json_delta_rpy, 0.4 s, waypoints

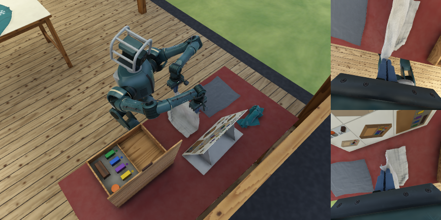R 506 -10 199, 1 1 -100, -35 -94 -1, 2. L 309 58 222, 0 0 -100, -34 -94 0, 2. Base. Camera 803 -847 1485, -31 48 -82, 86 50 -3

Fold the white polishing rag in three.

{"right": {"position": {"x": -8.0, "y": -20.7, "z": 27.0}, "rotation": {"roll": -0.1, "pitch": 0.0, "yaw": -0.3}, "grip": 0.00}, "left": {"position": {"x": -7.4, "y": -20.5, "z": 27.0}, "rotation": {"roll": 0.0, "pitch": 0.1, "yaw": 0.3}, "grip": 0.00}, "base": {"forward": 0.1, "left": 0.0, "turn_left": 0.0}}
